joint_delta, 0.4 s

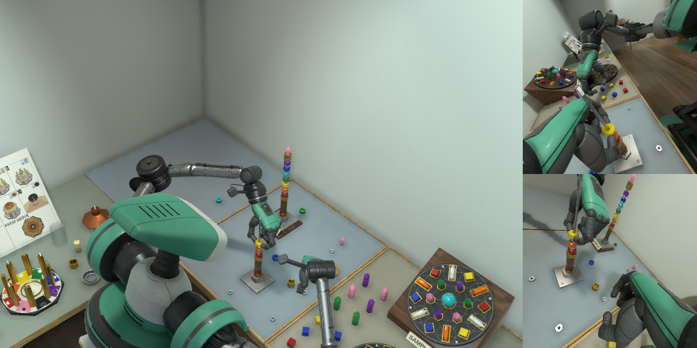R joints 72 70 -35 127 92 -75 20, 469 -166 896, -12 16 -98, 81 59 -1, 16, tips 17 25 106, 17 68 108, 6 44 74, -10 40 66, -21 39 59. L joints 114 40 -80 100 125 -73 -17, 456 5 927, -31 -4 -95, -11 99 -1, 8, tips 18 -30 106, 18 -62 108, 6 -44 66, -10 -41 60, -21 -40 54. Torso joints 109. Base. Camera -414 -885 2257, 54 55 -64, 74 -68 4

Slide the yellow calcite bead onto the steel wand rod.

R482415402490258521703500t500500500i500500500m500500500r500500500l500500500 L499500500500499500499503t500503500i500498500m500500500r500501500l500500500 B500500500
